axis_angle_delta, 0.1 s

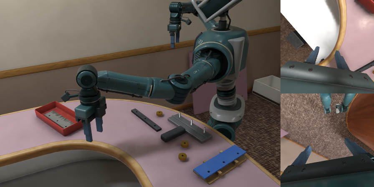R 305 -178 177, 0 0 -100, 0 100 0, 110. L 372 692 97, 1 3 -100, -7 -100 -3, 52. Base. Camera -43 1269 590, 34 -82 -45, -93 -36 -5

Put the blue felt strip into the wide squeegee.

right position: 0.0 0.0 0.0; rotation: 0.47 -0.88 0.00 0.1
left position: 0.0 0.0 0.0; rotation: 0.58 0.56 -0.58 0.1
base: -3.1 -0.8 6.8
